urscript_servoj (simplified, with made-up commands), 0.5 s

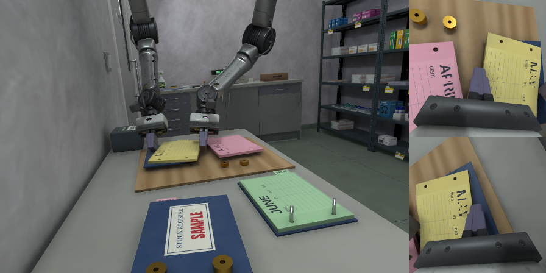R joints -49 -1 -3 92 -60 -4 -111, 85 -208 897, 65 0 -76, -14 -98 -12, 0. L joints -30 0 -47 76 -74 -35 -93, 109 -47 893, 62 -18 -76, -14 -98 12, 0. Torso joints 700. Base. Camera 877 -81 1119, -97 5 -25, 7 99 -7
right: servoj([-0.8598, -0.0155, -0.0560, 1.5998, -1.0416, -0.0663, -1.9326])
right: rq_move(255)
left: servoj([-0.5275, -0.0077, -0.8119, 1.3310, -1.2981, -0.6074, -1.6313])
left: rq_move(255)
set_torso([0.700])
set_base([0.000, 0.000, 0.0000])

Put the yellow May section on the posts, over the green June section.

right: servoj([-0.8991, 0.0539, -0.1414, 1.7009, -0.9860, -0.1678, -1.9279])
left: servoj([-0.5765, -0.0046, -0.8020, 1.4366, -1.2386, -0.6142, -1.7414])
left: rq_move(254)
